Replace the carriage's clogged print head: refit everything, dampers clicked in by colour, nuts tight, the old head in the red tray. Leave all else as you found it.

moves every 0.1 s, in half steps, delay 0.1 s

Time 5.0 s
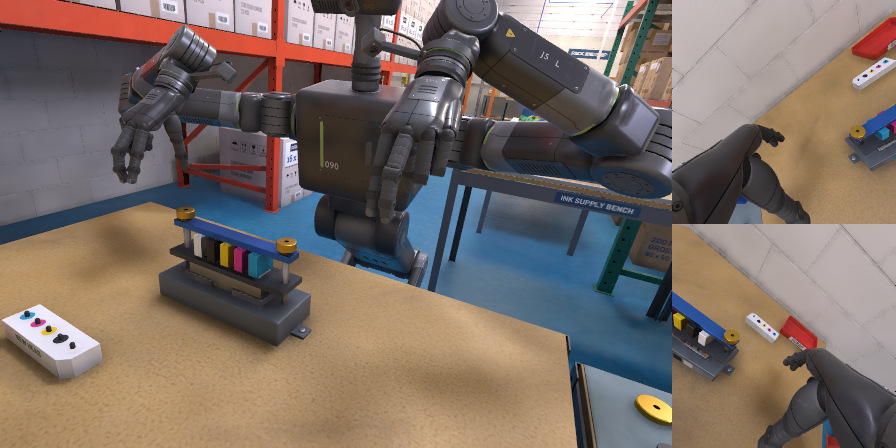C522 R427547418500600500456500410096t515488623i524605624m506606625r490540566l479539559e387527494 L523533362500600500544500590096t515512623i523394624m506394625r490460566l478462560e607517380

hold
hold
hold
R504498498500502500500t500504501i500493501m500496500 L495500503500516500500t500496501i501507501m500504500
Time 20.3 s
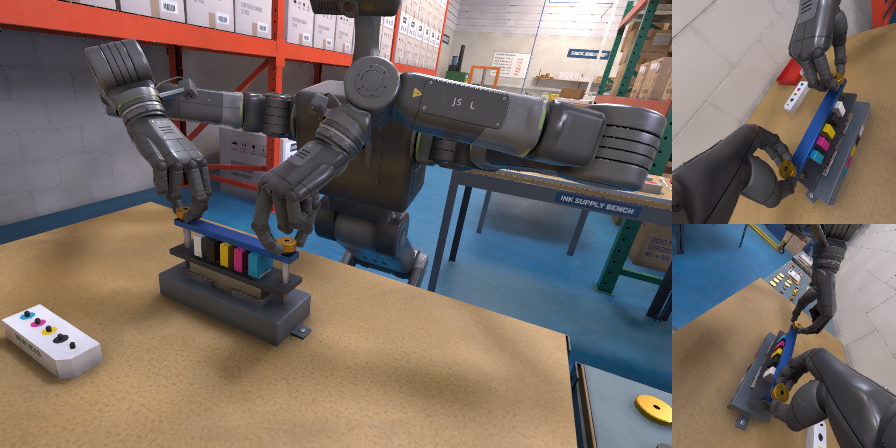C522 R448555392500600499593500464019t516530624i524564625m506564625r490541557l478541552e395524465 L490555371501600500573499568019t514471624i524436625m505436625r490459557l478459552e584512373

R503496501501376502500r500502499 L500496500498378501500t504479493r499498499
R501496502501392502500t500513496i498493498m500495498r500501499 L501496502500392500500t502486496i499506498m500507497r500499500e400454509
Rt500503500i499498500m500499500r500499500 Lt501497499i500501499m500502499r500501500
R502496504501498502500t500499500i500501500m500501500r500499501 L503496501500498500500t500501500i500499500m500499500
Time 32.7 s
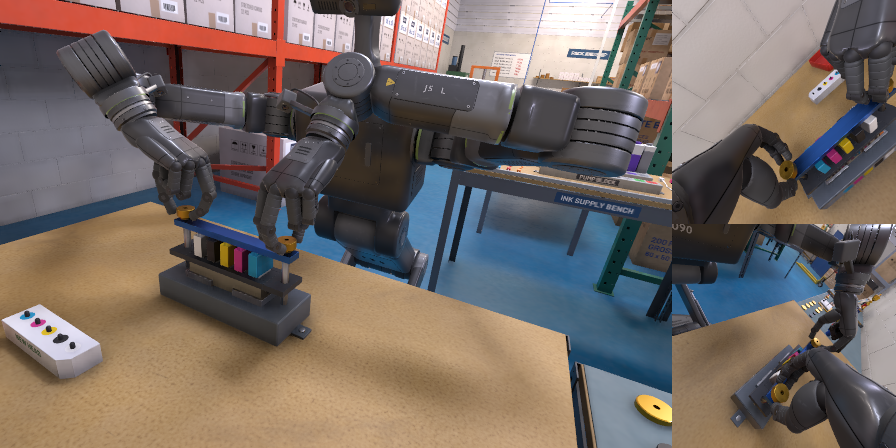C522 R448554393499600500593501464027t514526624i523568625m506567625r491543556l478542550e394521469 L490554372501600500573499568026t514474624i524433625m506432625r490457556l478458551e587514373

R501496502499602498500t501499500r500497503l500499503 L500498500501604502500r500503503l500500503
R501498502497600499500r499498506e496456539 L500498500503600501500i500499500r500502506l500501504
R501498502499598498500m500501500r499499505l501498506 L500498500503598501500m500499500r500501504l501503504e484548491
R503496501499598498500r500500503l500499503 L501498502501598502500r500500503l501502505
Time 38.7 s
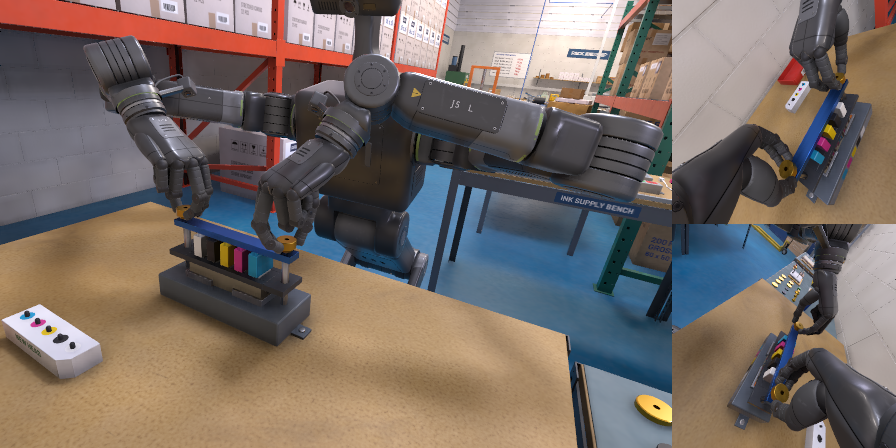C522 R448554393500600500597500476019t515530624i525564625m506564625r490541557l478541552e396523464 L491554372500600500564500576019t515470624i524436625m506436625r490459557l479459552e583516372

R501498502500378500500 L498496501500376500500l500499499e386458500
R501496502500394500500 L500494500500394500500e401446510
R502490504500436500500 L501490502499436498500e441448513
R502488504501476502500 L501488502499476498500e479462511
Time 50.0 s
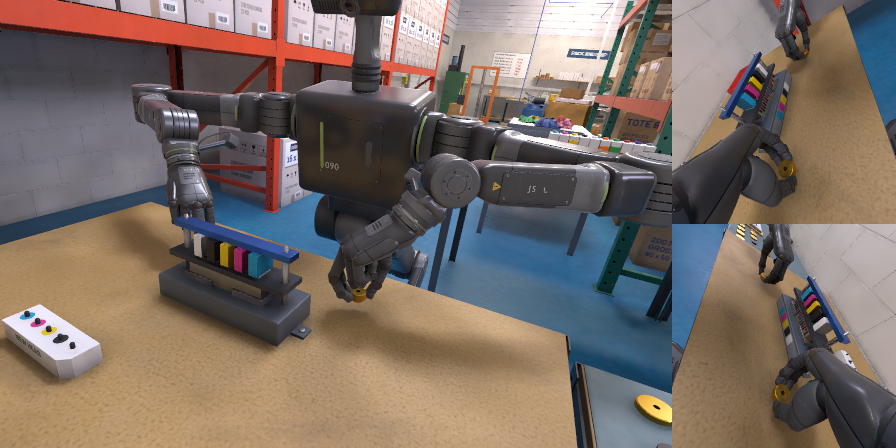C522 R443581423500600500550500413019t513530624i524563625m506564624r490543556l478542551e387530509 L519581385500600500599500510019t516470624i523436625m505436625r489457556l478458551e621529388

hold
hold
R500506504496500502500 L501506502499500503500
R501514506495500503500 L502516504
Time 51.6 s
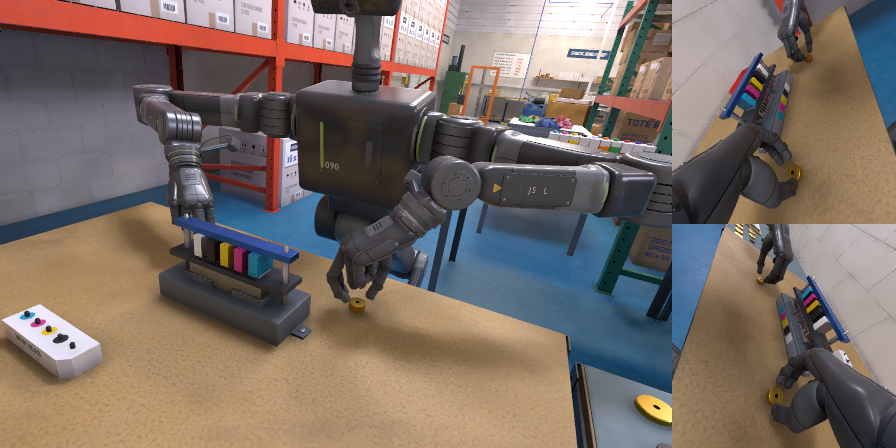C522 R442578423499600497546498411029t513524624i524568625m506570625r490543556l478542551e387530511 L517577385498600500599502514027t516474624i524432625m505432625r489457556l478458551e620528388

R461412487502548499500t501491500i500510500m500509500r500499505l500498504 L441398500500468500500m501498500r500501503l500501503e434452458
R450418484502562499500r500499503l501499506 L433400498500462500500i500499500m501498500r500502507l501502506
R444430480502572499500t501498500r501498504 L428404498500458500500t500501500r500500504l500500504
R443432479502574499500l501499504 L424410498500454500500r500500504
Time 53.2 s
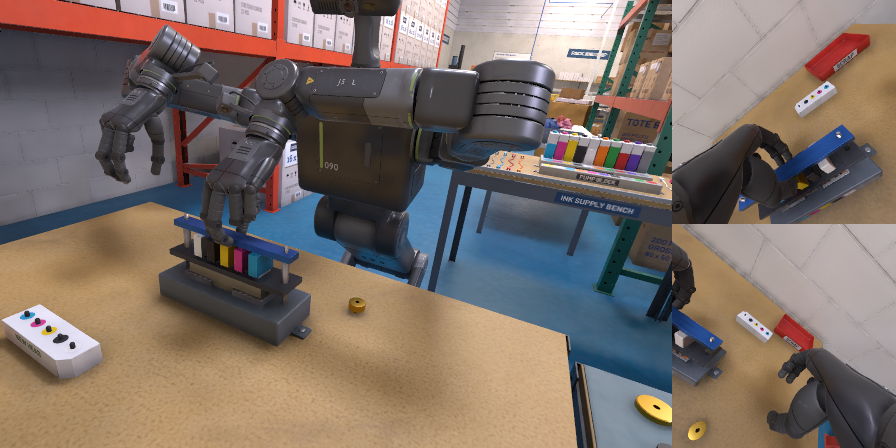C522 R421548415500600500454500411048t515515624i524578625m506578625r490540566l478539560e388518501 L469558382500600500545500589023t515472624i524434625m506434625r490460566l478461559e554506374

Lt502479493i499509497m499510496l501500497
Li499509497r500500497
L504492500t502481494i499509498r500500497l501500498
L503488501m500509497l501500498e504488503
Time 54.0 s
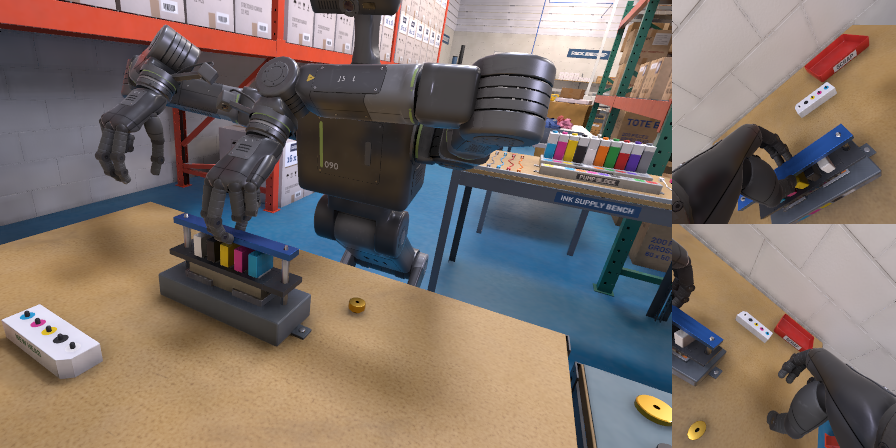C522 R420548415500600500454500411048t515515624i524578625m506578625r490540566l478539560e388518501 L469557382500600500546500589019t515469623i523435625m506435625r490459558l478460552e555505375

Lr500499498l500499498
hold
hold
R504498500 L504496498r500499499l500499499
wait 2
L503496501r500499499
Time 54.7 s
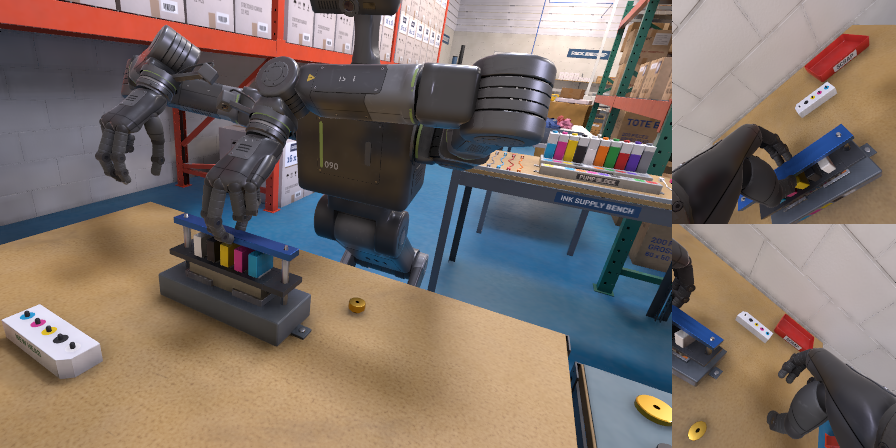C522 R421548415500600500454500411048t515515624i524578625m506578625r490540566l478539560e388518501 L469557382500600500546500589019t516469624i523436625m506435625r490458556l478459551e555505375

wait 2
R503496501 L503494501
L504490503
L504480503
L504472503
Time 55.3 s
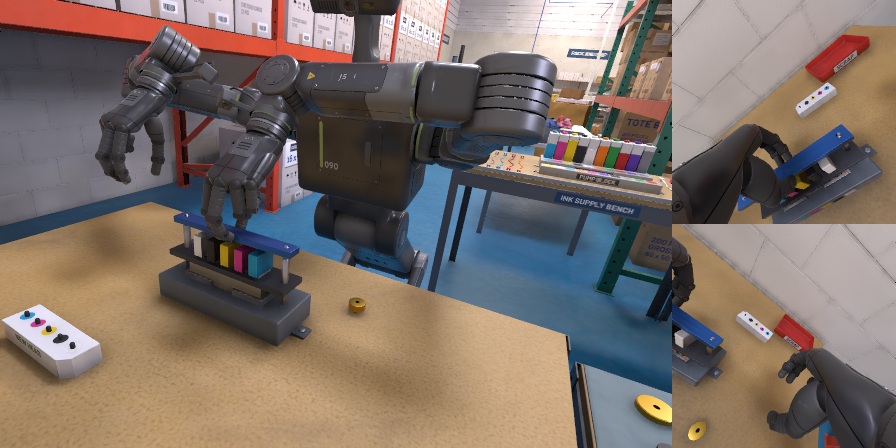C522 R421548415500600500454500411048t515515624i524578625m506578625r490540566l478539560e388518500 L470556382500600500546500589019t516469623i523435625m506435625r490458556l478459551e555504375

L503466501
L503468501
L503478501
hold
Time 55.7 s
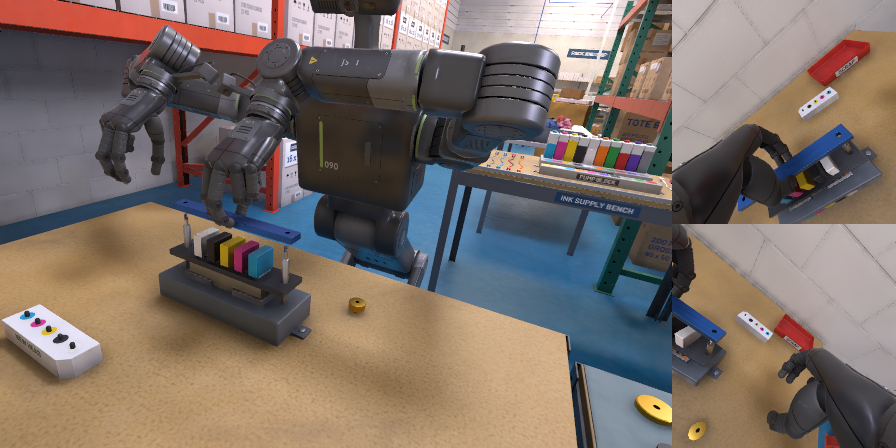C522 R421548415500600500454500411048t515515624i524578625m506578625r490540566l478539560e388518500 L470550382500600500546500589019t516469623i523435625m506435625r490458556l478459551e555502375

hold
hold
R519498490 L525496491
R540500476 L549494481
R566500458e507476425 L579492464e586506487
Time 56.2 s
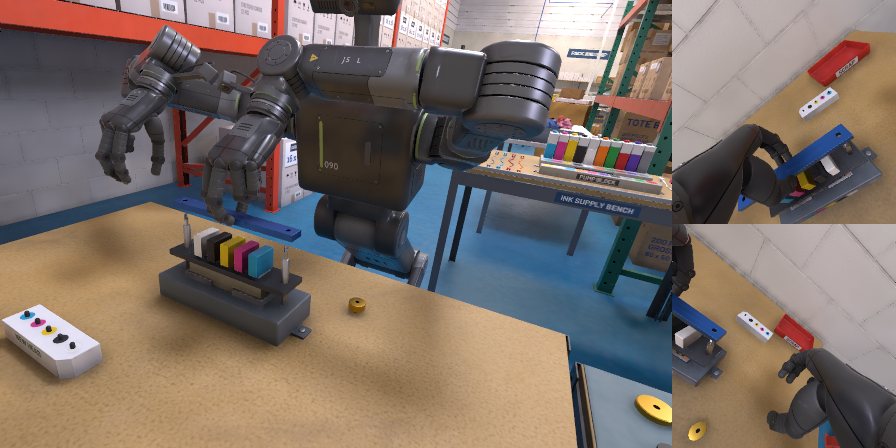C522 R422548414500600500454500411048t515515624i524578625m506578625r490540566l478539560e388517497 L472550381501600500546500589019t516469623i523435625m506435625r490458556l478459551e560502375

R581500447e515472406 L597494457499500503500e606506490
R591500442e524468394 L608496451
R591502442 L610498452
R591502442 L609498453
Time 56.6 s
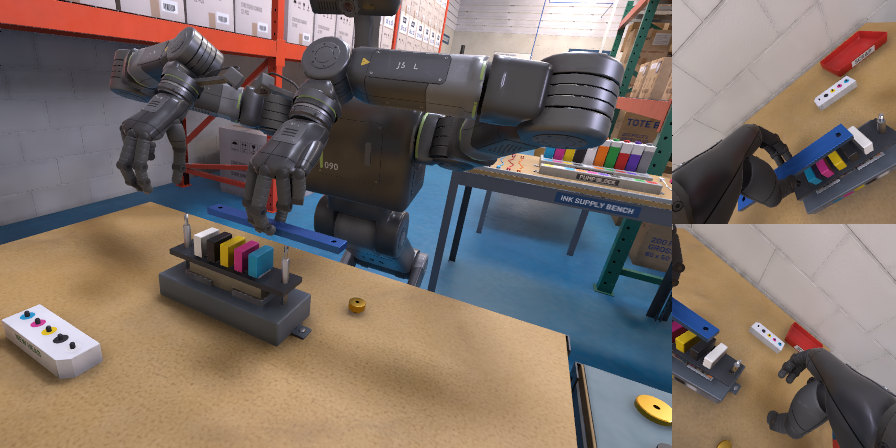C522 R438549404500600500454500411048t515515624i524578625m506578625r490540566l478539560e392511477 L490550373499600500546501589019t516469623i523435625m506435625r490458556l478459551e582505374

R591502442 L609498453
R591504442 L608500451e616530530
R591508442 L604508453e611532538
R589512443 L592536459e593538538
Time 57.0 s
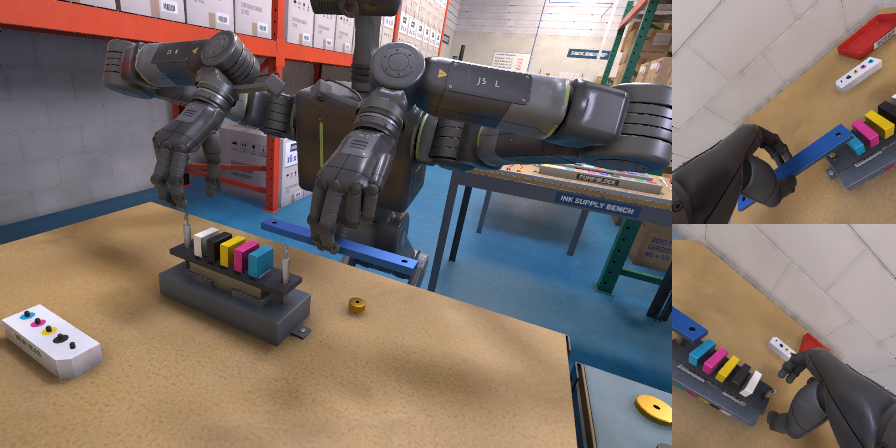C522 R456550392500600500454500411048t515515624i524578625m506578625r490540566l478539560e403508456 L512550363499600500546501589019t516469623i523435625m506435625r490458556l478459551e605511380

R588516444 L578566467
R583516444e570498424 L564586472
R581516447e574496431 L556594474497500499500
R564514459 L552596479
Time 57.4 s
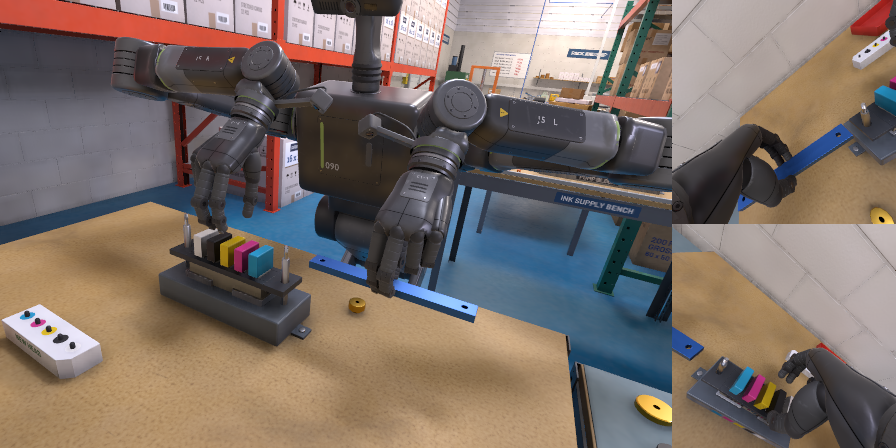C522 R473553381500600501454500411048t515515624i524578625m506578625r490540566l478539560e417508441 L527564356499600500546501589019t516469623i523435625m506435625r490458556l478459551e619520387

R543514474 L549594481
R519508490 L536580487
L519564494
L506542499
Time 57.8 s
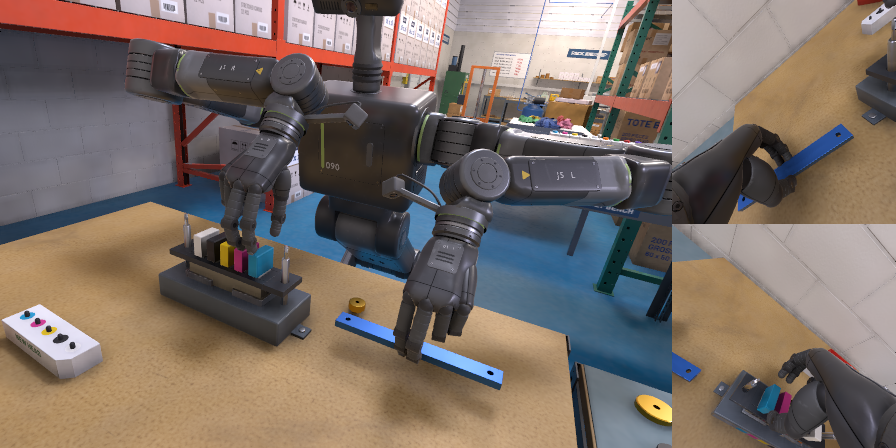C522 R482556376500600500454500411048t515515624i524578625m506578625r490540566l478539560e423508436 L536582352499600499546501589019t516469623i523435625m506435625r490458556l478459551e625527392

L500524500t501486496i499507498m499507497
Lt500495499i500502499m500502499
Lt500501500i500499500m500499500
L499494503t500501500i500499500m500499500
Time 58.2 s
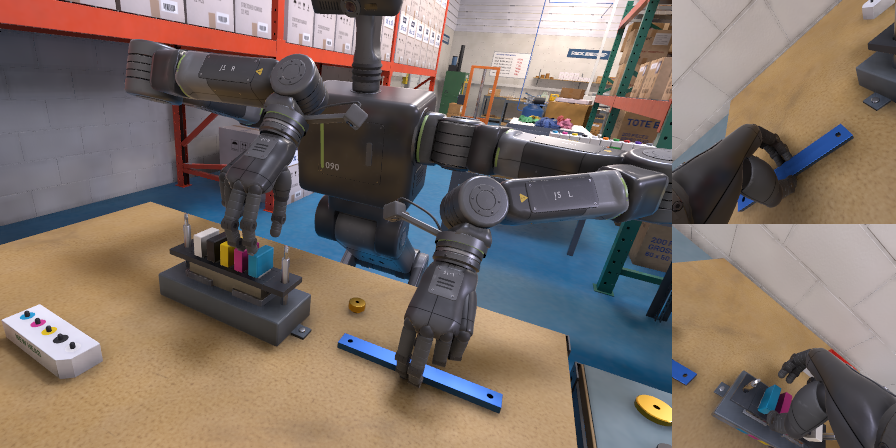C522 R481556376500600500454500411048t515515624i524578625m506578625r490540566l478539560e423508436 L536587352499600499546501589020t515470624i523435625m506435625r490458556l478459551e625528392

L499492503t500502500i500498500m500498500
L499480503t500502500i500498500m500498500
L499468503t500503500i500496500m500497500
L499462503500502500500t500504500i500498500m500497500r500501502l500501501
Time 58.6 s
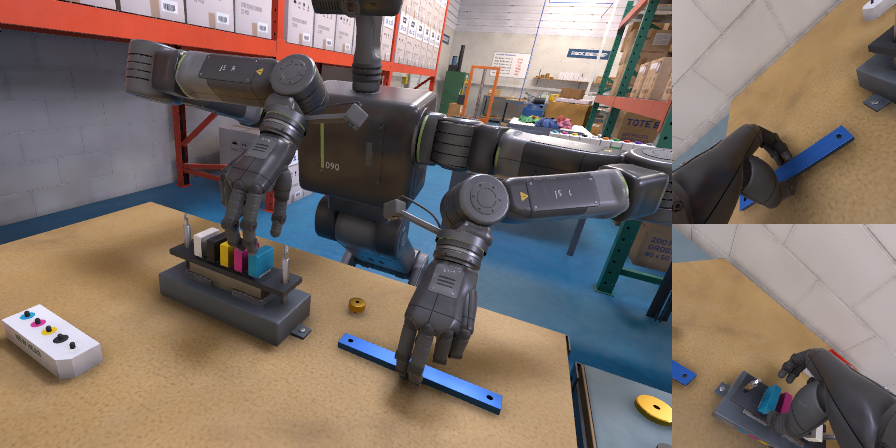C522 R481556376500600500454500411048t515515624i524578625m506578625r490540566l478539560e423508436 L536584352499600499546502589025t515472624i524432625m506432625r490458556l478459551e625528392

L499466503t500504500i500498500r500501504l501503503
L499476503r500503505l501502505
Lr500501506l501501503
Ll500500502
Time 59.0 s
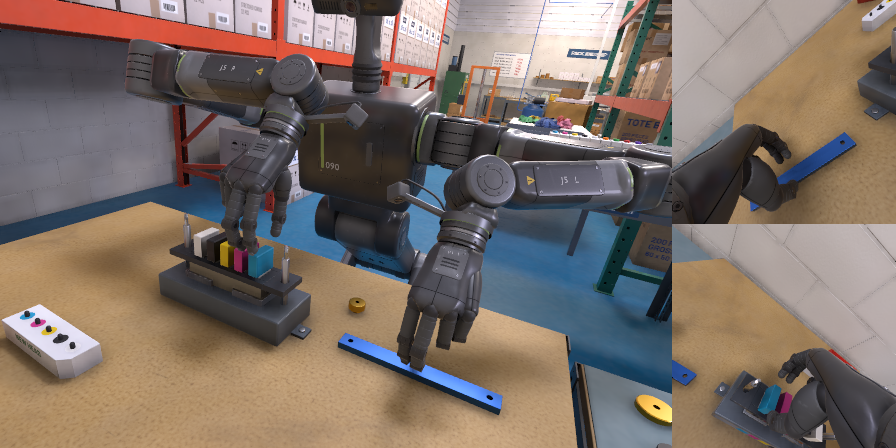C522 R481556376500600500454500411048t515515624i524578625m506578625r490540566l478539560e423508436 L536579352499600499546502589031t515476624i524430625m506430625r490460560l479461555e625527392

Lr500499503l500500502
Lr500500502
Lr500500502
Ll500500502
R497498504 L497498504
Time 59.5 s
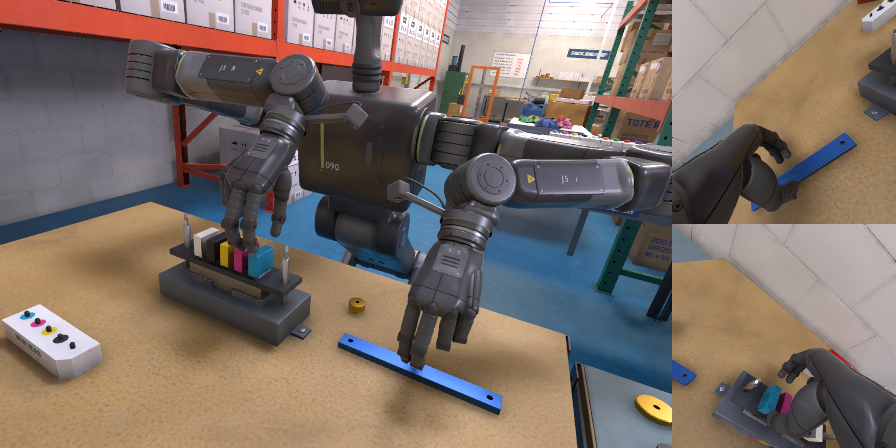C522 R481556376500600500454500411048t515515624i524578625m506578625r490540566l478539560e423508436 L536579352499600499546501589032t515477624i524430625m506430625r490460565l478461558e625527392

hold
Ll501500501
R497498504
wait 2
R499500503
R499504503
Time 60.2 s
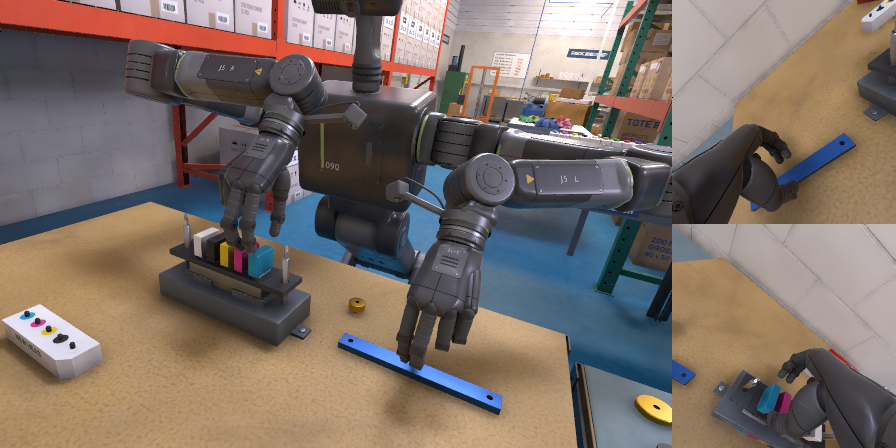C522 R481556376500600500454500411048t515515624i524578625m506578625r490540566l478539560e422509437 L536579352499600499546501589032t515477624i524430625m506430625r490460566l479461559e625527392

hold
R498502501
hold
hold
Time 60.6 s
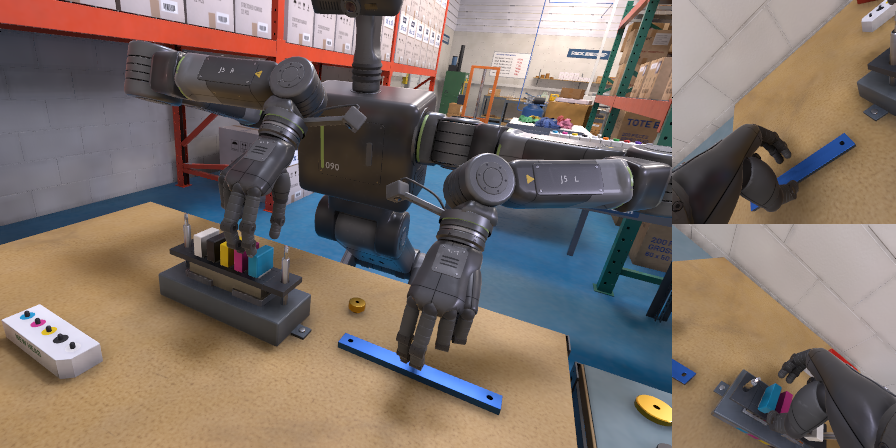C522 R481557376500600500454500411048t515515624i524578625m506578625r490540566l478539560e422509436 L536579352499600499546501589032t515477624i524430625m506430625r490460566l479461559e625527392

hold
R499504503 Lt500504500i500496500m500496500
R501512502 Lt500510500i500490500m500490500
R499524503 L498496501t500515500i500486500m500486500
R500532504t500503500i500497500m500498500
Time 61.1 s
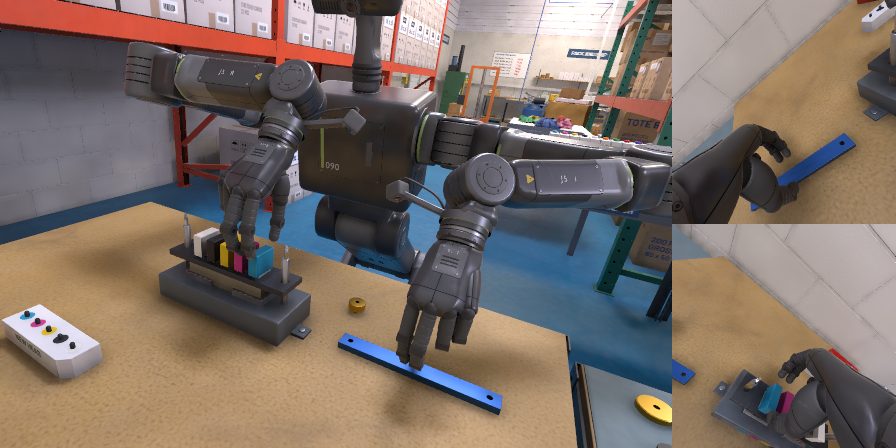C522 R481559376500600500454500411048t515515624i524578625m506578625r490540566l478539560e422511436 L536579352499600499546501589044t515483624i524423625m506423625r490460566l479461559e625527392

R499530503t500509500i500492500m500492500
R499522503t500512500i500488500m500489500
R499512503t500510500i500490500m500489500
Rt500502499i499502500m500503500l500500499
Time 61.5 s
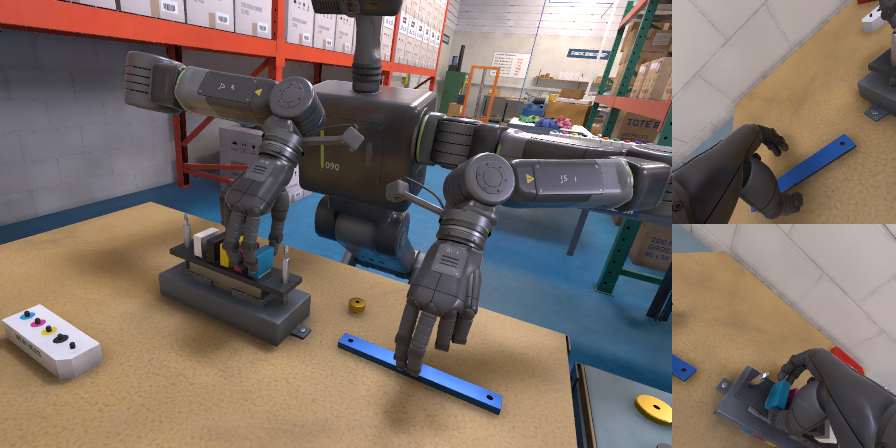C522 R481564376500600500454500411036t515520625i524571626m506571625r490540566l478539560e422513436 L536579352499600499546501589062t515492624i524415625m506415625r490460566l479461559e625527392

Rt501507498i499501499m500502499r500500498l501500498 L499498503
Rt501511498i499499499m500500499r500500497l501500497
Rt501510498i500496499
Rt502517496i499492498m500494498r500500497l501500497
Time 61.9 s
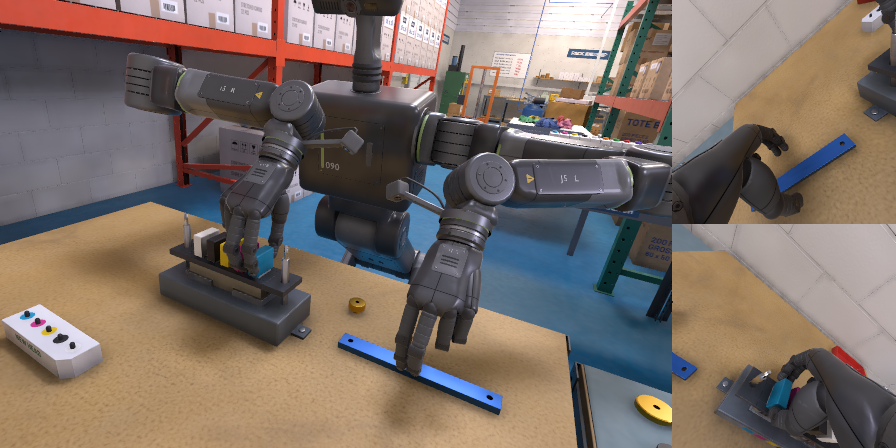C522 R481564376500600500454500411036t515521624i523573625m506573625r490540564l479539557e422514436 L536579352499600499546501589062t515492624i524415625m506415625r490460566l479461559e625527392

R498500501t503527492i499487497m500489496r500500497
R498494501t503528492i499487497m500488496l500500498
R498484501t503530491i499484497m499486496r500500497l500500498
R498476501l500500498
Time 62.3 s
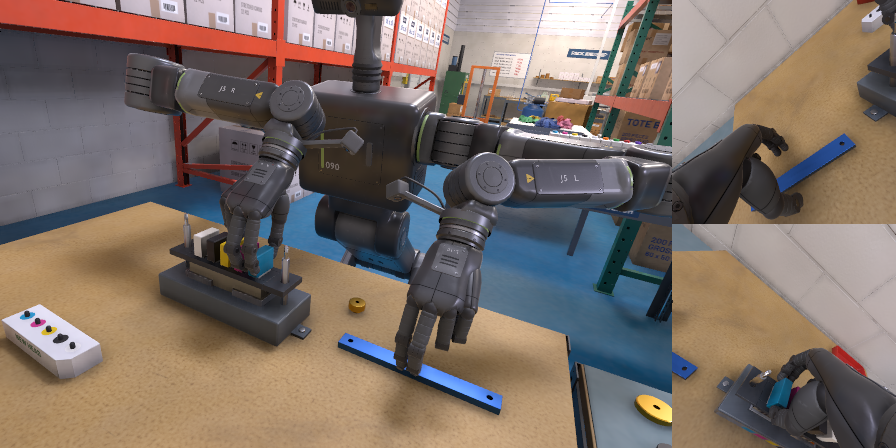C522 R481564376500600500454500411034t515523624i524572625m506572624r490540561l479539555e422513436 L536579352499600499546501589062t515492624i524415625m506415625r490460566l479461559e625527392

R498468501i498484496r500501497l500501498
R499474503i498488496l500501498
Rt502525492i498493498
Rt500518495i498497499m501488496r499501498l500501499
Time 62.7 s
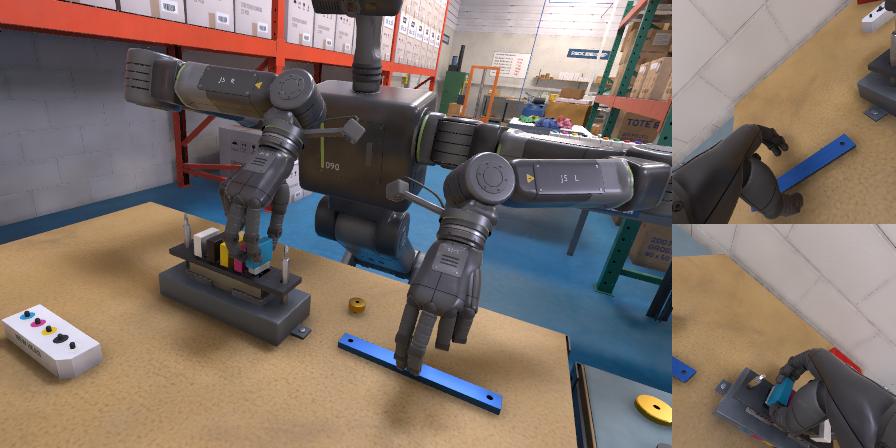C522 R481560376500600500454500411030t516525624i525566624m504573625r490541557l479540552e422511436 L536579352499600499546502589062t515492624i524415625m506415625r490460566l479461559e625527392

Ri498496499l500501499
Ri498495499r499501499
R501498506t499515496i498495499m502490497r500502499l500501499
R510498522t498512497i499497499m502492497
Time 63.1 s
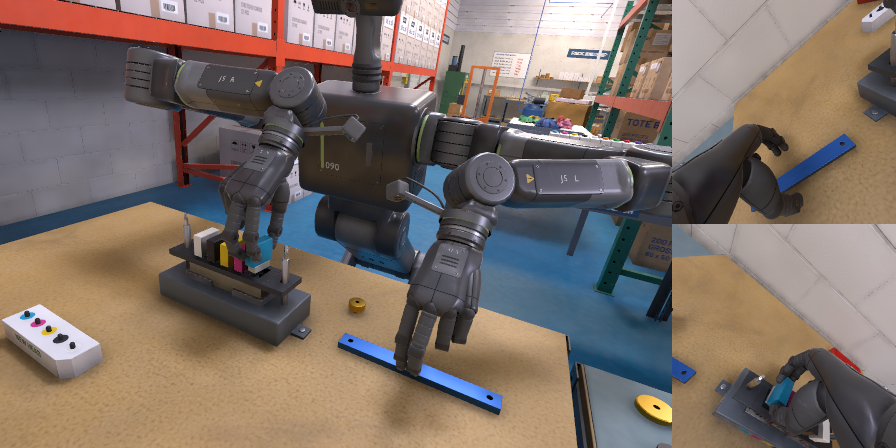C522 R481560376500600500454500411031t516525624i524568625m504574625r490542556l478541551e422511436 L536579352499600499546501589062t515492624i524415625m506415625r490460566l479461559e625527392

R518496542t498509498i499498500m502493498e501490502
R535496570t498507498i499499500e506486499
R545500587500498500500t499506499m501492498e512486496
R551522586500494500500i499499500m501491498e518498488
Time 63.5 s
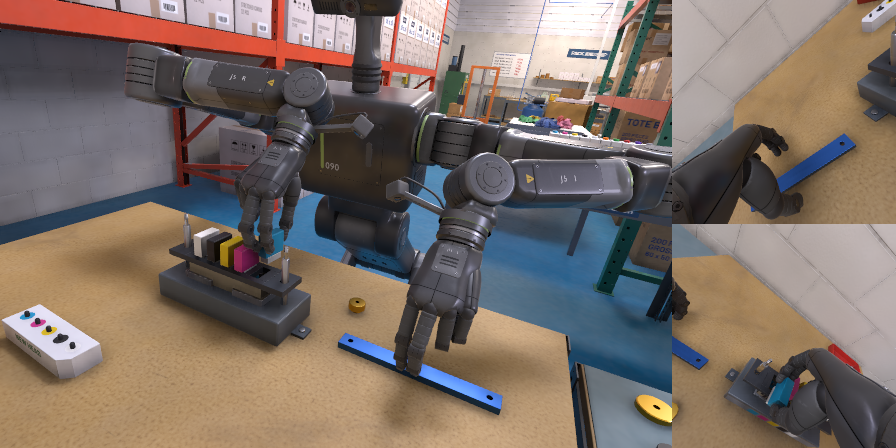C522 R488560390500600499455499411032t515524624i524568625m506574625r490543555l478542550e423509436 L536579352499600499546501589062t515492624i524415625m506415625r490460566l479461559e625527392

R547544570500488500500t499510498i499497499m500489497
R535572545501484502500t500511498
R525582521501484502500t500508499i499500500m500492498
R513576507500490500500
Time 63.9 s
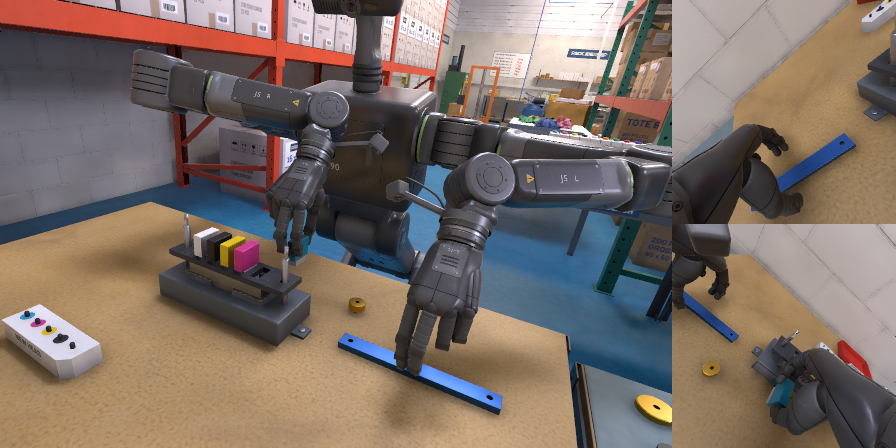C522 R494572397499600499463499407032t514523624i524567624m506573625r490543555l478542550e426515432 L536579352499600499546501589062t515492624i524415625m506415625r490460566l479461559e625527392

R506560503
R502538504
R499520503t500506499m501494499
Rt500502500m500498500
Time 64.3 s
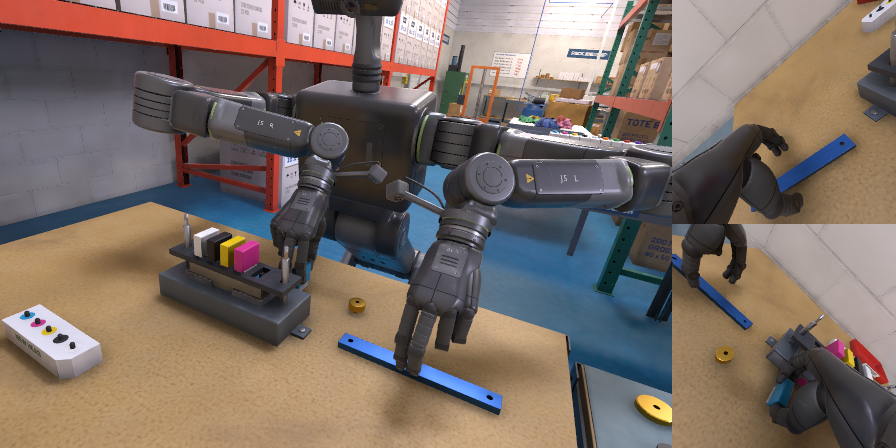C522 R495581397499600499464499407032t515523624i524568625m506573625r490543555l478542550e427521431 L536579352499600499546501589062t515492624i524415625m506415625r490460566l479461559e625527392

Rt500499500i500501500m500501500
Rt500499500i500502500m500501500
R499494503t500498500i500503500m500502500
R497472504t500497500i500503500m500502500e504478503
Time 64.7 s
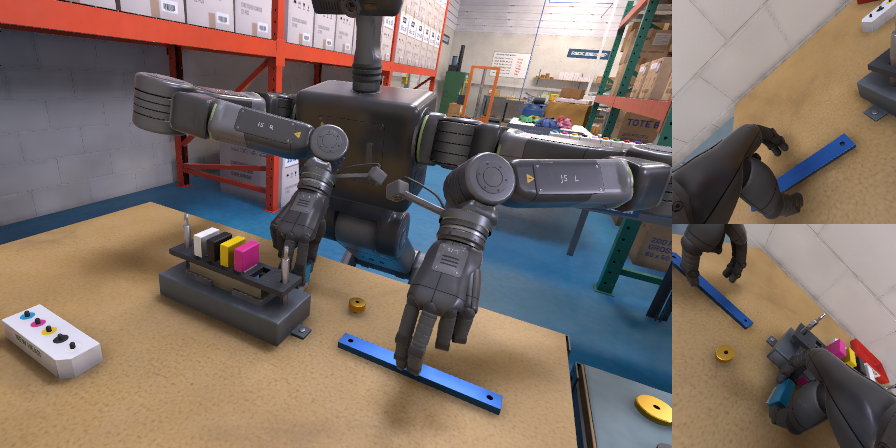C522 R495581397499600500464499407036t515522625i524569625m506575626r490543555l478542550e427521431 L536579352499600499546501589062t515492624i524415625m506415625r490460566l479461559e625527392

R494446501t500494500i500507501m500506500r500499501l500499501
R477420499500506500500t500494500i500507501m500504500r500499502l501497503
R460406497500510500500m500502500r500498506l500499504
R441402488500514500500i500503500m500499500r500499504l501498504
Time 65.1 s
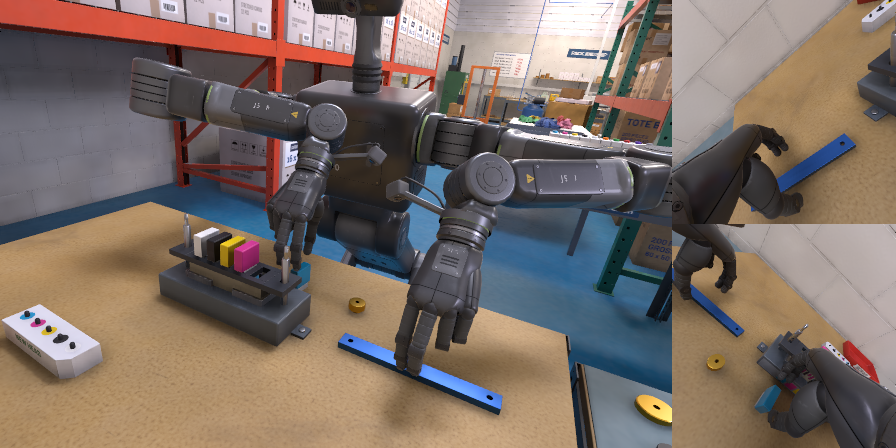C522 R491568397499600499461499408047t514516625i524576626m506580626r490542558l478540553e424513434 L536579352499600499546501589062t515492624i524415625m506415625r490460566l479461559e625527392

R435410476502514499500r500498507l501499505
R435442447502510499500r500499505e473476530
R442476422500506500500r500499504l500501503e482494517
R454500423r500500502l500500502
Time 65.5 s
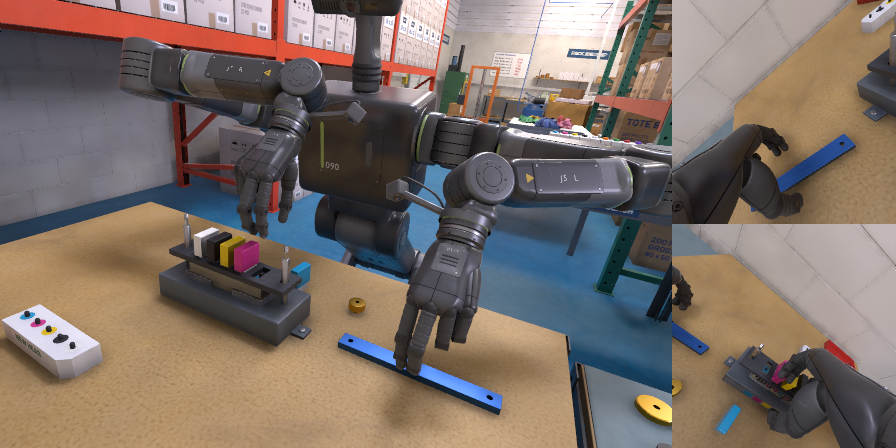C522 R479556387500600500455500411048t514515625i524578626m506579626r490540565l479539558e418508441 L536579352499600499546502589062t515492624i524415625m506415625r490460566l479461559e625526392

R467508443
R482520471
R493532490t501503500i500497500m500497500
R498538501t501509500i500491500m500491500
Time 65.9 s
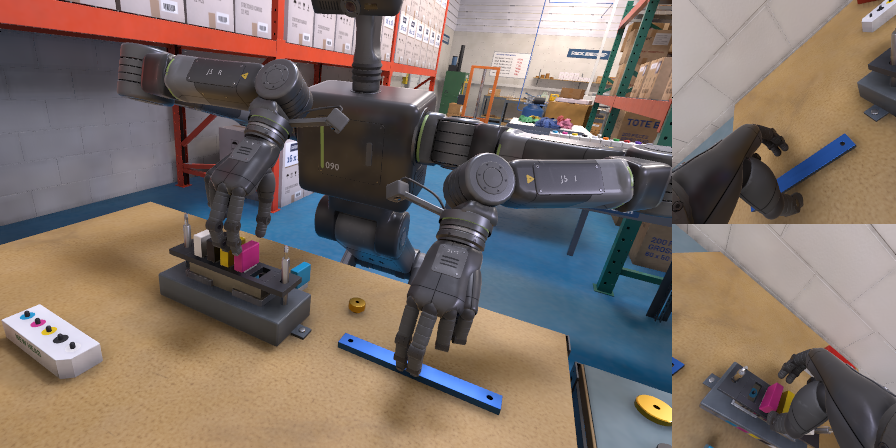C522 R475560379500600500455500411048t515515625i524577626m506578626r490540566l479539559e417511440 L536579352499600499546501589062t515492624i524415625m506415625r490460566l479461559e625527392

R499534503t500512500i500488500m500488500
R499520503t500503500i500498500m500499500
Rt500505499i500500499m500501499r500500499l500501499
Rt501510497i499498498m500499498r500500497l501500497
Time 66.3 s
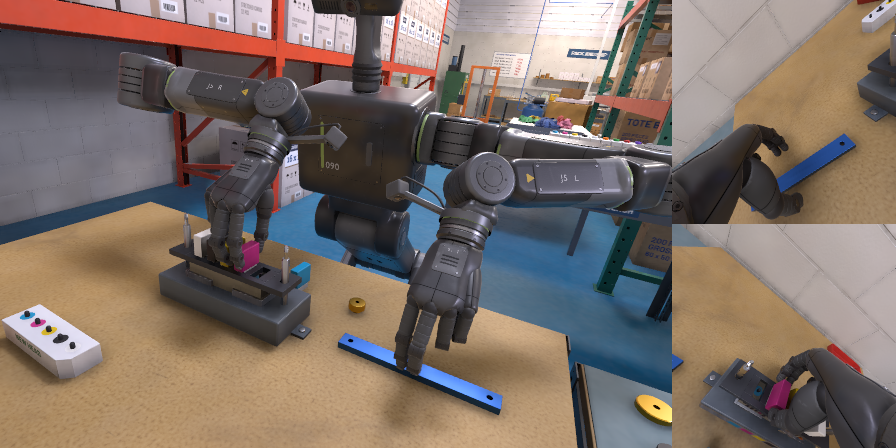C522 R475564379499600500455500411037t515520625i524572625m506573625r490540565l478539559e417514439 L536579352499600499546501589062t515492624i524415625m506415625r490460566l479461559e625527392

R499500503t501511498i499496499l501501497
Rt501512498i499494499m500495499r500500497
Rt502519496i499490499m500491498r500500497l500500498
Rt503529491i499485496m500486496l500500498
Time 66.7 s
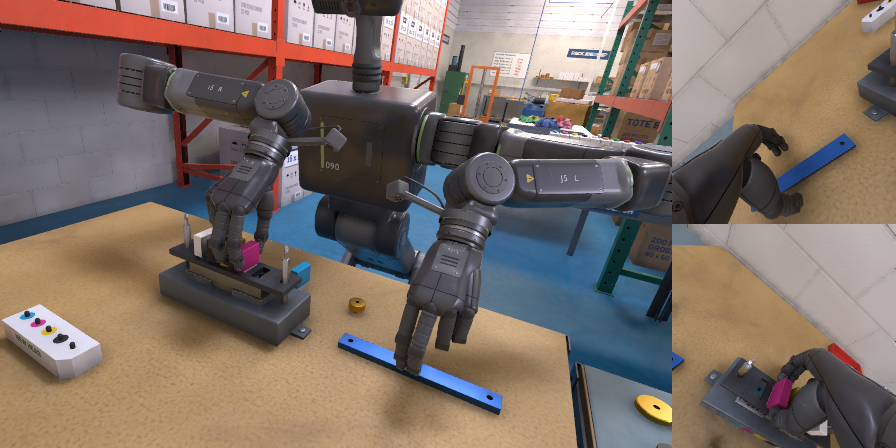C522 R475565379499600500455500411035t515521624i523571625m506571625r490540562l479539555e417514439 L536579352499600499546501589062t515492624i524415625m506415625r490460566l479461559e625527392

R499494503t503531490i499484496r500500497l500500498
R499484503t503532490i498484496m500486495r500500497l501501498
R501476502l500501498
R501468502r500501498l500501498
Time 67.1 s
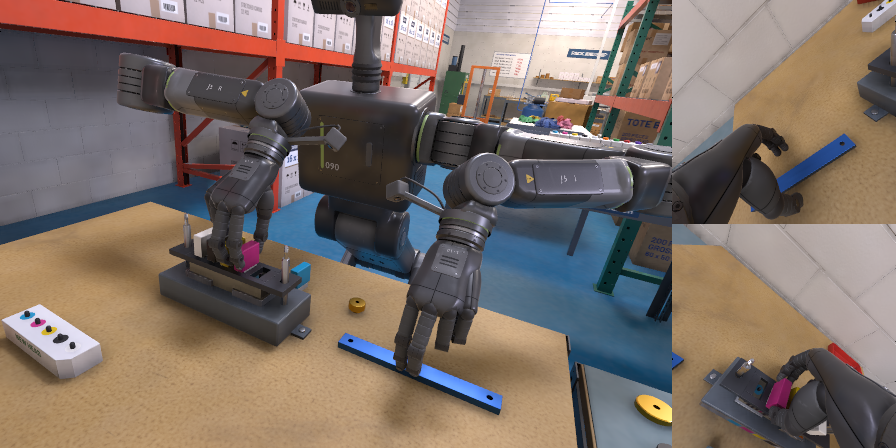C522 R475563378499600500454500411034t515522624i524571625m506571625r490540559l479540553e417513440 L536579352499600499546501589062t515492624i524415625m506415625r490460566l479461559e625527392

R500476504
R497488504
Rr499501499l500501499
hold
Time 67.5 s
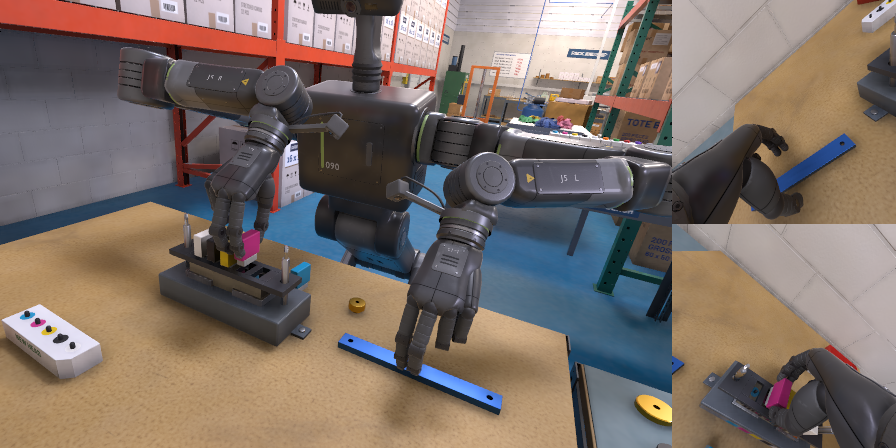C522 R475560379499600500454500411034t515522624i524571625m506571625r490541557l478541552e417512440 L536579352499600499546501589062t515492624i524415625m506415625r490460566l479461559e625527392

hold
R510498522t503529491i499486496m499487495r500501499e501490502
R521496543t503524493i499488497m499489496
R535496570t503521495i499490498m500491497r500501499
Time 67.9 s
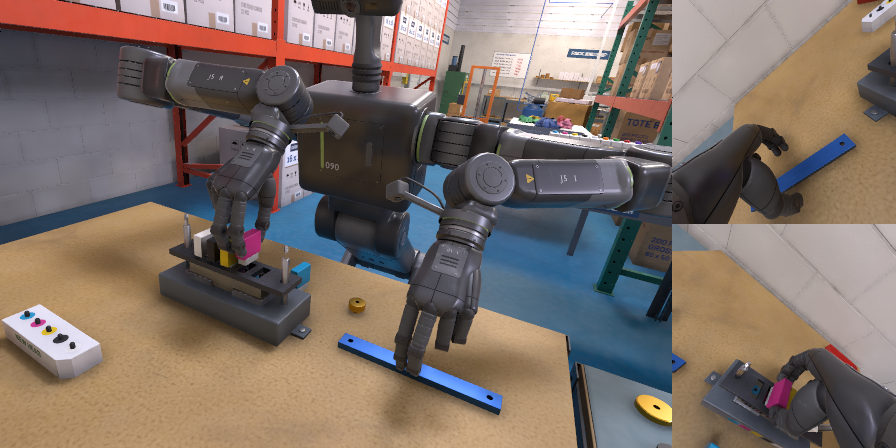C522 R477560382499600500454499411034t515522624i524571625m506571625r490542556l478542551e417510440 L536579352499600499546501589062t515492624i524415625m506415625r490460566l479461559e625527392

R544502585t502516496i499492498m500493498r500501499
R547522586499500498500t501512498i499494499m500496499
R540544574i499493499m500495499e517514482
R527570547499502498500t501513498e515532478
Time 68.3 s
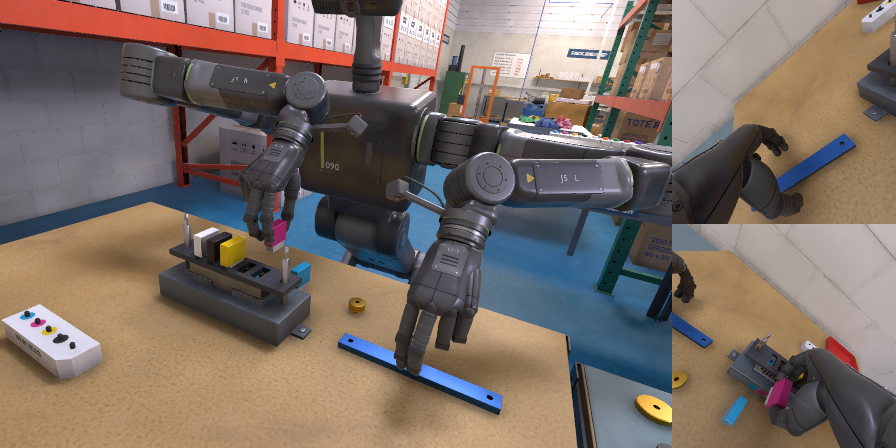C522 R485564398500600499454499411035t515521624i524571625m506571625r490543556l478542551e419511438 L536579352499600499546501589062t515492624i524415625m506415625r490460566l479461559e625527392

R515582524e514542479
R507576510e509544484
R501560506t501512497e506536490
R499538503e502524495
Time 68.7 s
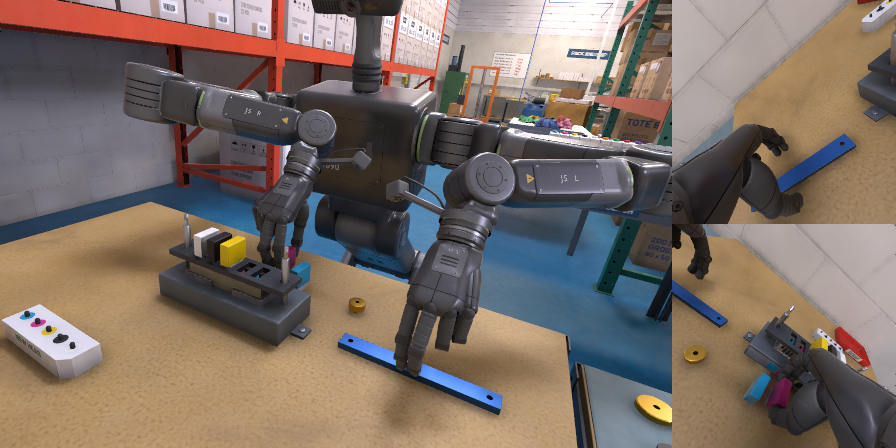C522 R487579401500600499454499411035t515521625i524571626m506571625r490543556l478542551e421519435 L536579352499600499546501589062t515492624i524415625m506415625r490460566l479461559e625526392

R499522503t501509499i499495499m500496499
Rt500503500i500498500m500499500
Rt500499500i500501500m500501500
R499496503t500499500i500502500m500502500
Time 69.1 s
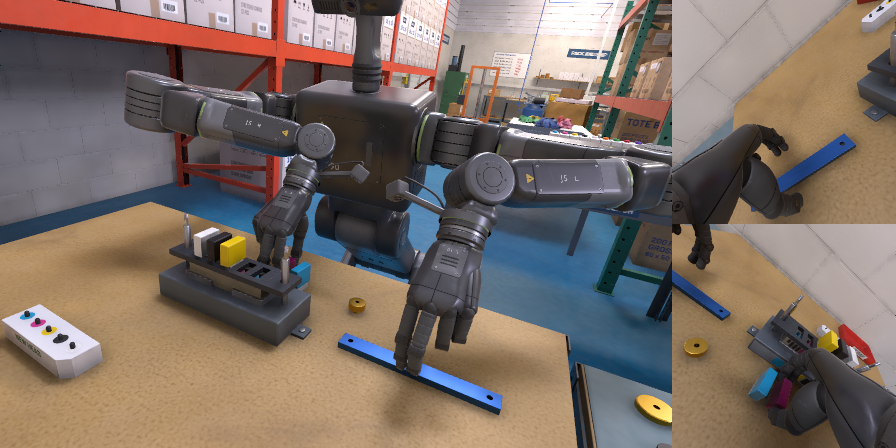C522 R487581401500600499454499411039t515519625i524573626m506573625r490543556l478542551e421520435 L536579352499600499546501589062t515492624i524415625m506415625r490460566l479461559e625527392

R498492501t500498500i500502500m500502500
R498472501t500498500i500502500m500503500
R496448500t500495500i500506500m500505500r500499501l500499501
R481422499t500496500i500505500r500497503l500500503
R466406496r500498506l500499503e470446537
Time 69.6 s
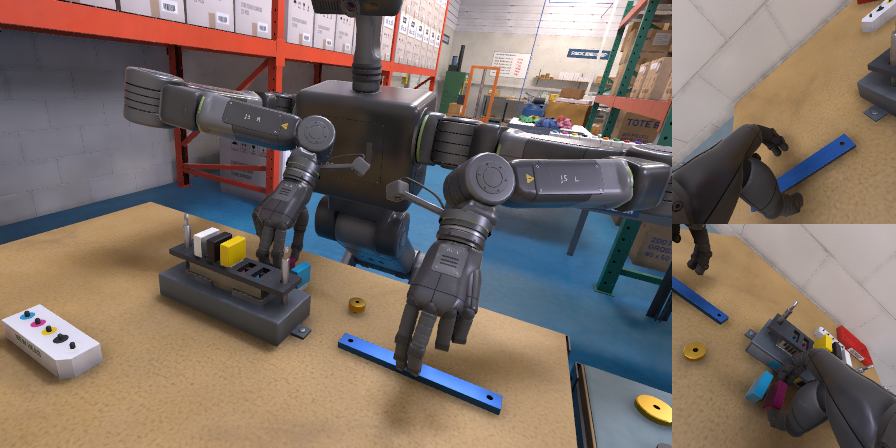C522 R487575400500600499454499411046t515516625i524577626m506577626r490542556l478541551e420516437 L536579352499600499546501589062t515492624i524415625m506415625r490460566l479461559e625527392

R451400485503498501500r500499504l501498506e464442547
R444410471t500501500r500500503
R443444445t500501500r500500502l500500503
R445478423r500500502l500500502
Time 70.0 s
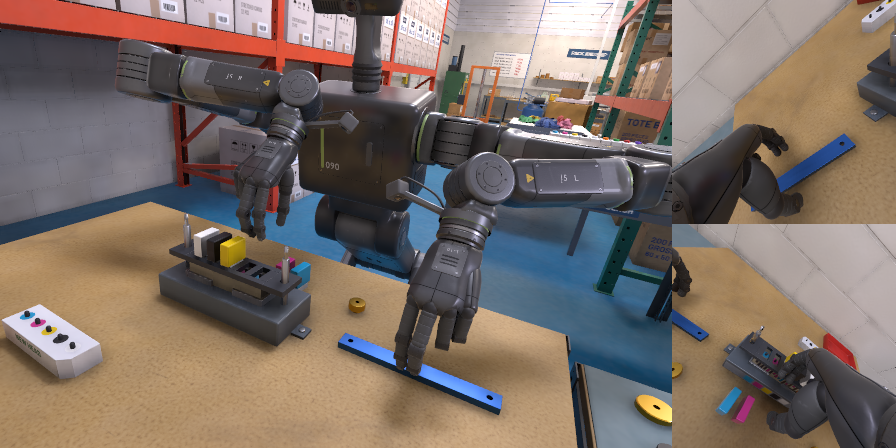C522 R477557396500600500454500411048t515515625i524579626m506578625r490540562l479539557e413508445 L536579352499600499546501589062t515492624i524415625m506415625r490460566l479461559e625527392

R455500424r500500502
R467508443r500500502
R485520472r500500502l501500501
R495532491t500503500i500496500m500497500r500500502
